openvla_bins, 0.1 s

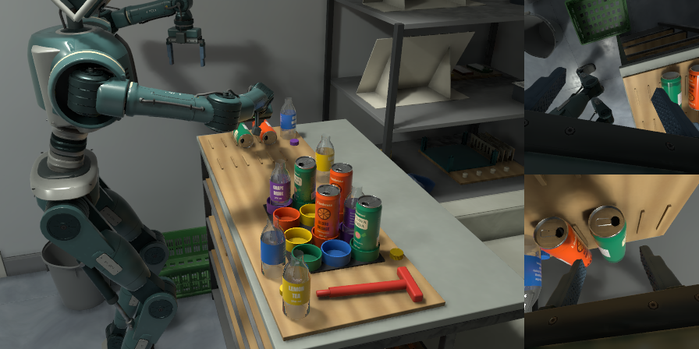R -49 -170 1734, -23 32 92, -94 16 -29, 70. L -273 -410 1882, 1 89 46, 97 10 -23, 110. Base. Camera 763, -2 -89 -46

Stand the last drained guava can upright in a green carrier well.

125 131 140 135 131 131 161 128 128 128 128 128 128 255 128 128 128
